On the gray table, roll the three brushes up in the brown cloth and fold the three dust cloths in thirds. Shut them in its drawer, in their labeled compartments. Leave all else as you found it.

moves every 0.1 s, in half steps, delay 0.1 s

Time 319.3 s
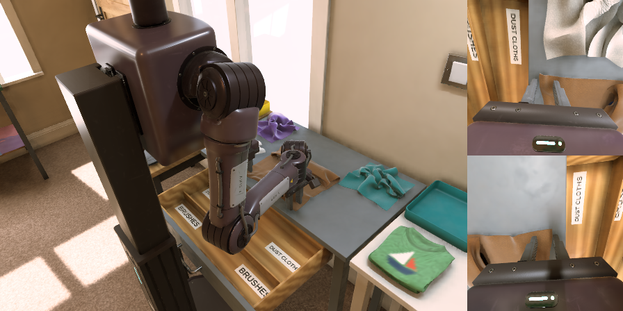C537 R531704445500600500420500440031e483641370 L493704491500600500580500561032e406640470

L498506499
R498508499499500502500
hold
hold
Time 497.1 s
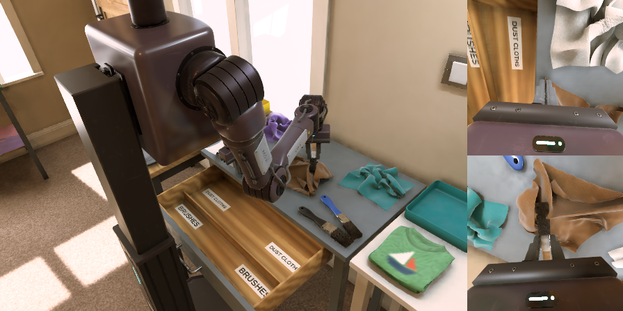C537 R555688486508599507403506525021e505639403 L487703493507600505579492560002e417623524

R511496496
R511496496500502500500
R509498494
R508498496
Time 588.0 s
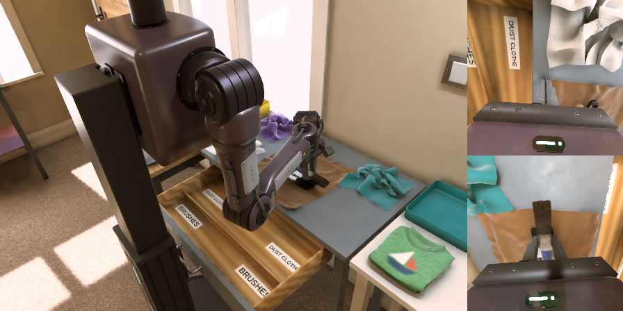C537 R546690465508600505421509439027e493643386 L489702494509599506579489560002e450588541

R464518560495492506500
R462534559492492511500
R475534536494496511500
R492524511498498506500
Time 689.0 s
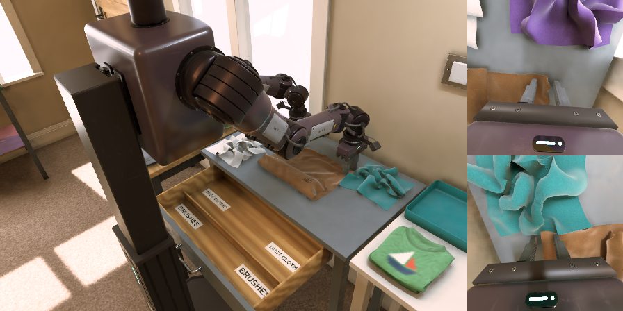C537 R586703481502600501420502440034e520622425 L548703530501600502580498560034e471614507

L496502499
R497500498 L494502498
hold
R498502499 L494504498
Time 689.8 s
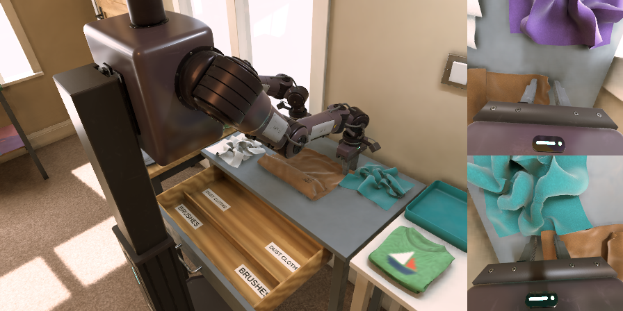C537 R586704481502600501420502440034e521622425 L548704530501600502580498560034e472613507

L494504498
L494504498498500499508
hold
R500500497500500500497 L494502498501500498497
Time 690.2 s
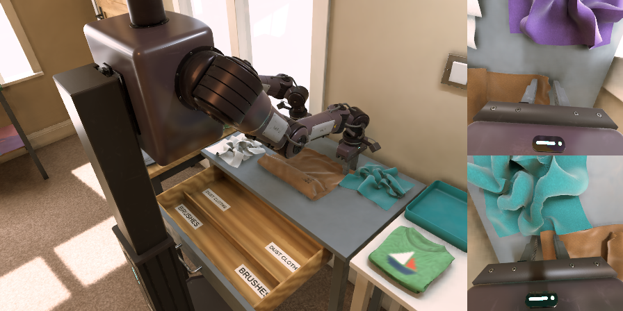C537 R586704481502600501420502440031e521622425 L548704530501600501580499560031e472613506

hold
R497500498
R497500498501500498508
L495502496500500500497
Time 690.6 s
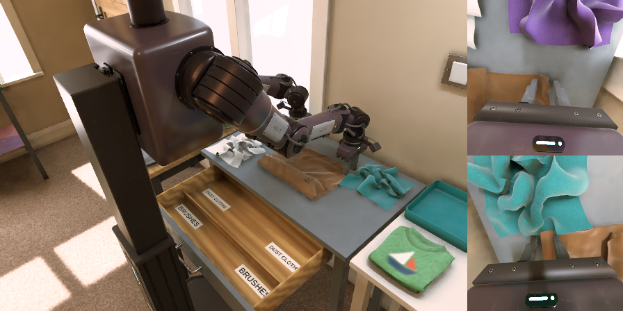C537 R586704481502600501420502440030e521622425 L548704530501600501580498560028e471613507

R498500496500500500497
L496504499500498500497
hold
L495504496500500500497
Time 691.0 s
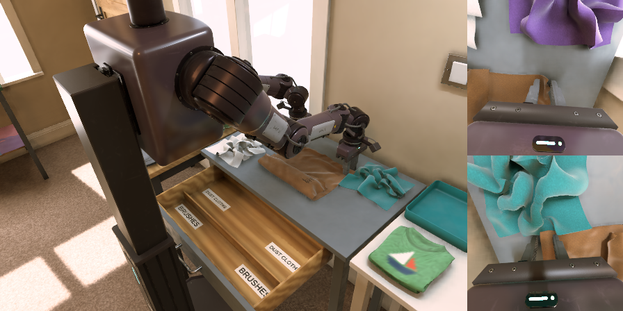C537 R586704481502600501420502440030e521622425 L548704530501600501580498560022e472613506

R498500499500500500497
L497502498501500498497
R498502499500500500497
L494504498498500499497
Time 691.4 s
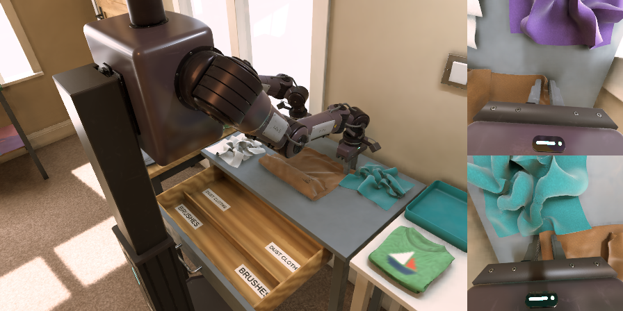C537 R586704481501600501420501440020e521622426 L548704530501600502580498560016e472613506

R497502498501500498497
L494504498500500500497
R498502499502500501497
L496504499500500500497
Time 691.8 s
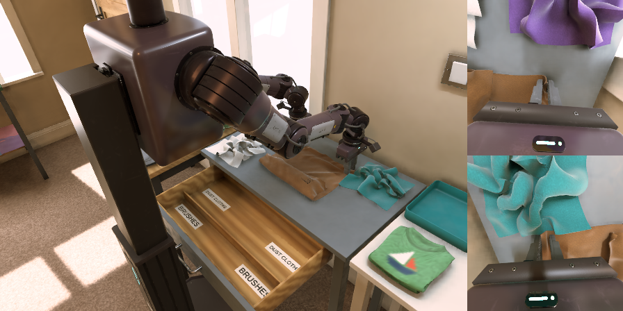C537 R586704481502600501420502440015e521622425 L548704530501600501580498560011e472613506

R500502497500500500497
L495504496500500500497
R498502499501500498497
hold
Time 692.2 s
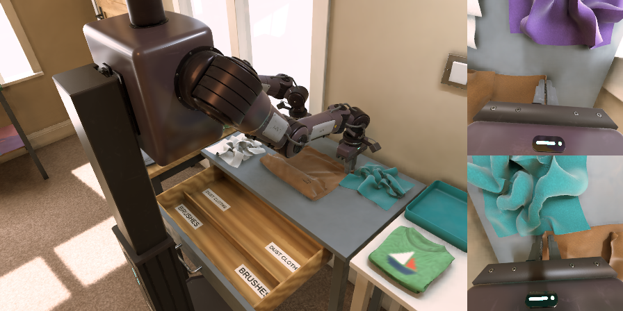C537 R586704481501600501420501440009e521622425 L548704530501600501580498560002e472613506

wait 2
L494502498500500500508
hold
L496504499
hold
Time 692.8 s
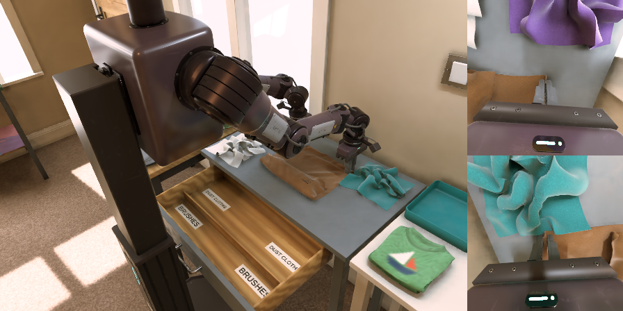C537 R586704481501600501420502440009e521622425 L548704530501600501580498560002e472613506

hold
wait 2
L495502496
hold
hold
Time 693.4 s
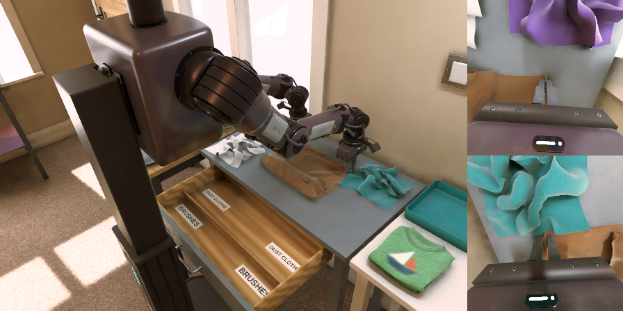C537 R586704481501600501420502440009e521622425 L548704530501600501580499560003e472613506

hold
R498500496 L494504498
hold
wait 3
R498502499500500500497 L494504498501500498505
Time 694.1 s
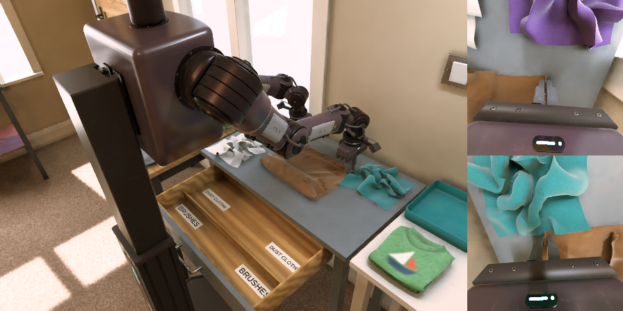C537 R586704481501600502420502440009e521622425 L548704530501600501580499560003e472613506

R498502499500500500505
hold
hold
hold
hold
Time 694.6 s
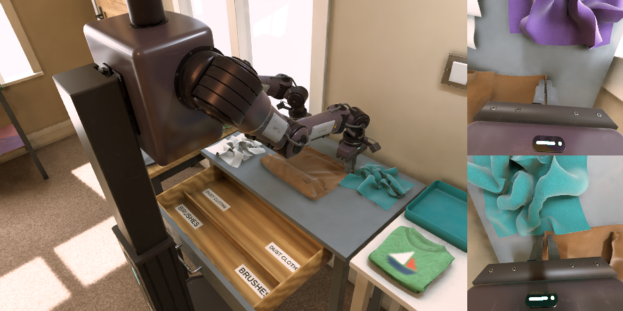C537 R586704481501600501420502440009e521622425 L548704530502600502580498560002e471613507

hold
hold
hold
L495504496e502502494
Le494516488
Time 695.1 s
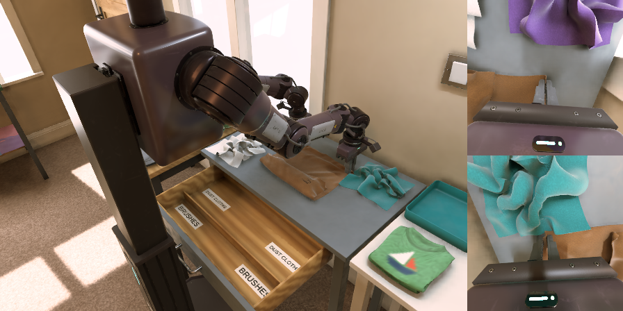C537 R586704481501600501420502440008e521622425 L548704530501600502580498560002e471614506

Le486526482
Le487528477
L497504498e491524476
Le494520475
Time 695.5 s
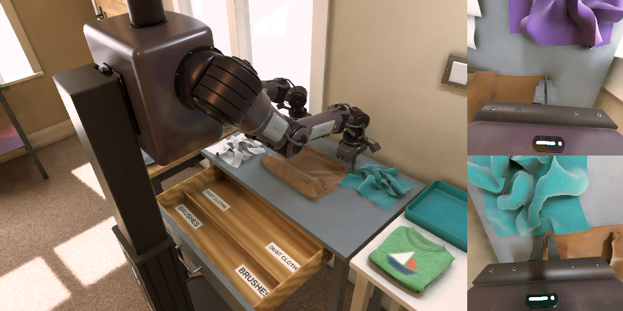C537 R586704481501600501420502440008e521622425 L548704530502600501580498560002e468618503

L496504499e495516476
R498498496 L494500498e497512478
R495484494 L492486497e492514484
R490468490500500497500 L491470496501498498500
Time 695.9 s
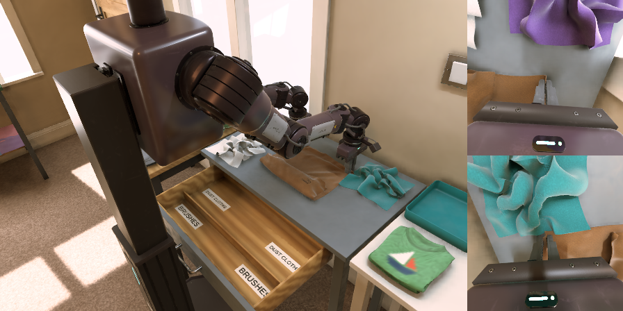C537 R586703481501600501420502440008e520623425 L548703529501600501580498560002e465624497

R487458490501500496500 L490460497
R486456489 L486458495
R484458488501500498500 L487460490501500498500
R485458486502500497500 L484460488502500497500
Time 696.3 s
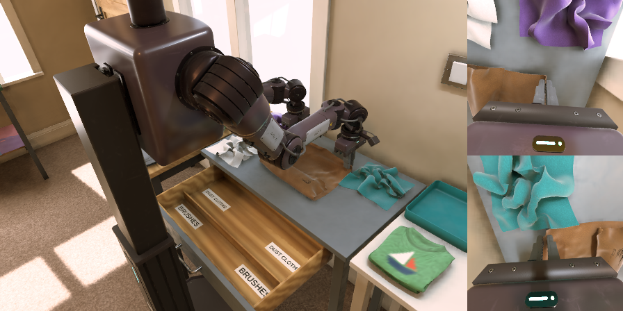C537 R584695479504600502420504440008e517627421 L546695529503600502580497560002e462628495

R485456486502500497500 L481460488502500497500
R483456487502500497500 L481460485502500497500
R476458482504500495500 L479460481502500497500
R471462478504500495500 L473462479504500495500
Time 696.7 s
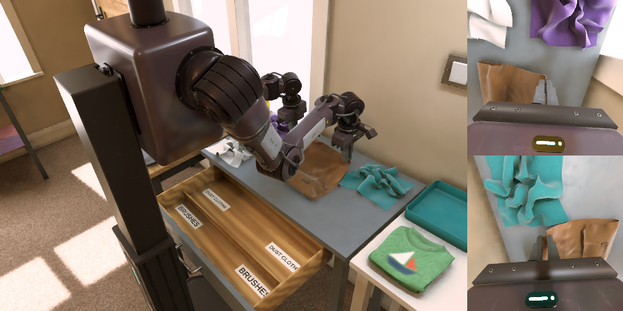C537 R580686477507600504421508440008e515632414 L542687526506600504579493560002e456632491

R470464477502500497500 L470462477504500495500
R470462477502500497500 L467462477504500495500
R470462477504500495500 L470464477504500495500
R468466476504502495500 L470466477502500497500
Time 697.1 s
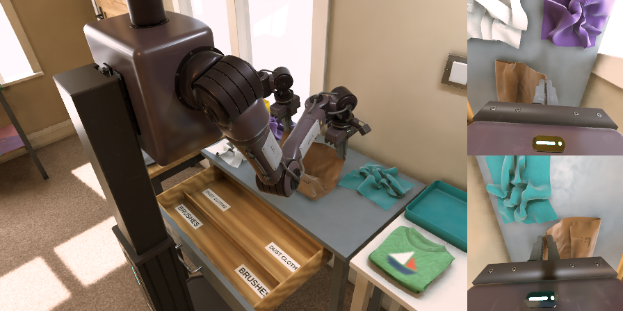C537 R574677472510599507421512440008e514636404 L536678521510599507579488560002e449637485

R465476473502500497500 L467474475502500497500
R462484471502500497500e500506460 L462482471502500497500
R460486470502500497500e500506457 L459486468502500497500
R460486470502500497500e498504456 L460486470502500497500
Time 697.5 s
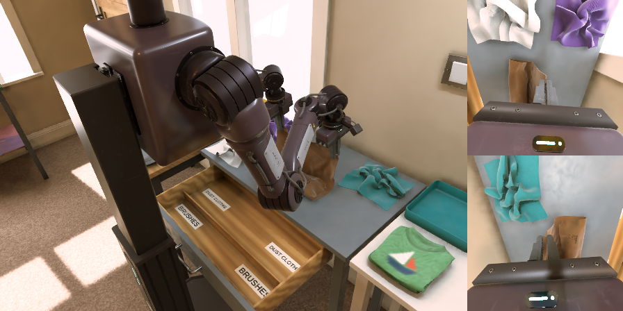C537 R566672466513599510421517441008e514638393 L529673515513599509579485560002e442640480

R459486468502500497500e498504456 L460488470502500497500
R462488474e499502459 L462488474502500497500
R477494485501500498500e500500480 L477492485
hold
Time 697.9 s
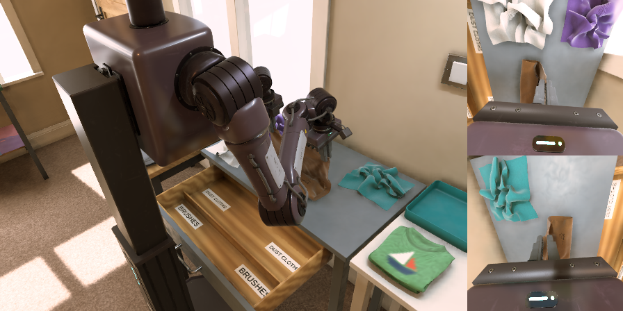C537 R558670460516598511422519441008e513639382 L521671509515598511578481559002e432642475

hold
hold
hold
L497498498
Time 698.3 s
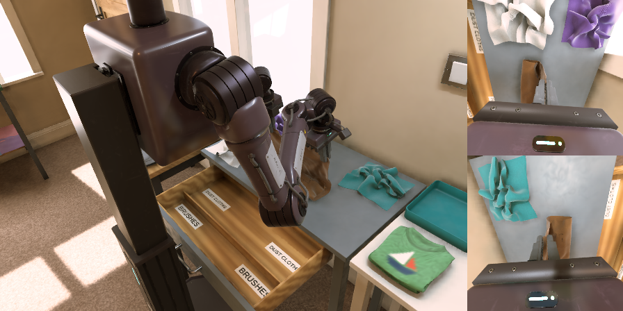C537 R558670460516598511422519441008e513639381 L521671509515598511578482560002e432642474

R495496496
hold
hold
hold
R496500499 L497500498
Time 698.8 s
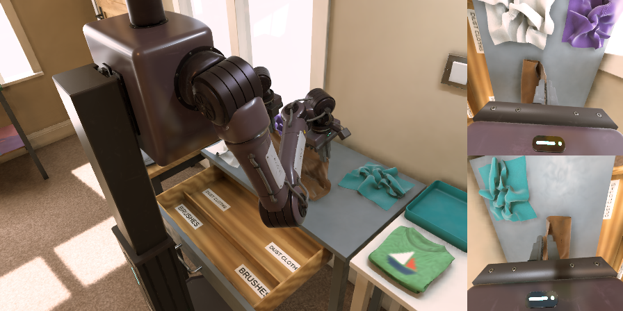C537 R558670460516598511422519441008e513639381 L521671509515598511578482560002e432642474

R483502489 L484504488
R470504477499500502500 L471510478
R462506471 L465512476502500501500
R462506471499500502500 L465512476
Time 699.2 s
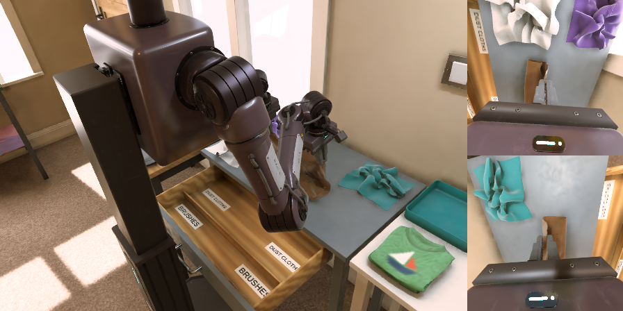C537 R554671457515598511421519441008e513639378 L517672506515598511578482560002e428642473

R465508473 L467512475
R467510475499498504500 L468514476499500502500
R470516477498498503500 L473518479498500503500
R472524481496500505500 L475524483496500505500
